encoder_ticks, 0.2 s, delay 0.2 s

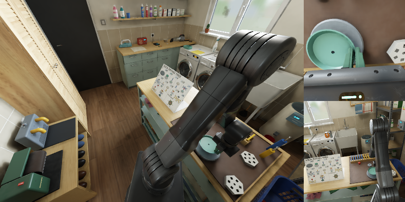R joints 55 36 110 0 33 -1, 220 -340 68, 0 0 -100, -81 -58 0, 5. Torso joints 525. Base. Camera -87 9 712, 73 10 -68, 13 -99 0
2672,2461,3304,2052,2427,2039,5,525,0,0,2048

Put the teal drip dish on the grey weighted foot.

2674,2463,3307,2049,2422,2040,0,525,0,0,2048
